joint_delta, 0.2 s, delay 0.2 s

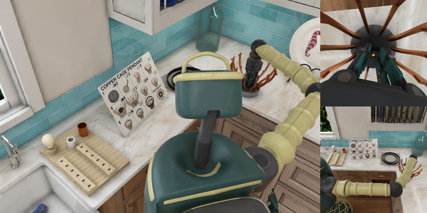R joints 99 63 77 71 -84 -87 -96, 818 -639 81, -1 1 -100, 97 24 0, 24. Torso joints 673. Base. Camera -444 258 1143, 72 -19 -66, -24 -97 1

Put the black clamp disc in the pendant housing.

R499501499502500503501477 B500500500
